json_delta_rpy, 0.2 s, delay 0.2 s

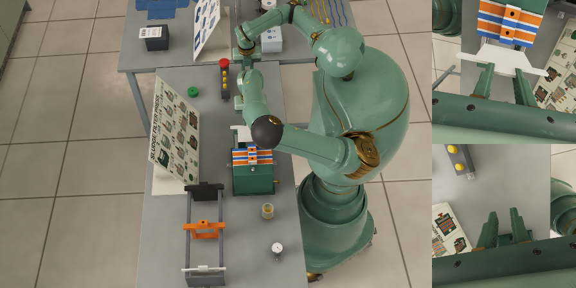R 359 -345 239, -1 -1 -100, -100 0 1, 20. L 366 -37 298, 0 1 -100, 100 -1 0, 31. Base. Camera 423 969 1584, 5 -58 -81, -100 2 -7

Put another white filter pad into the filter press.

{"left": {"position": {"x": 0.0, "y": 2.0, "z": -25.4}, "rotation": {"roll": 0.1, "pitch": 0.5, "yaw": 0.0}, "grip": 0.00}}
